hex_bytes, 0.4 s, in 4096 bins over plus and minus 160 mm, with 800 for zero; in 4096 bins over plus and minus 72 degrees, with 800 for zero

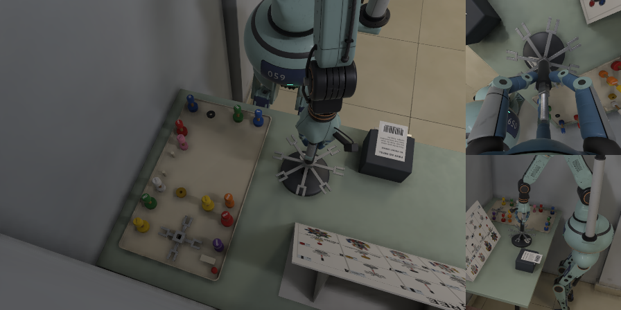R 149 731 388, 2 100 -1, -99 1 -16, 20, tips 0 -19 146, 17 9 146, -14 9 147. Base. Camera 1677, -6 89 45, 100 7 0

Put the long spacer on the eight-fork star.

800800800800800800C6280077981C89085882477686281D800800800
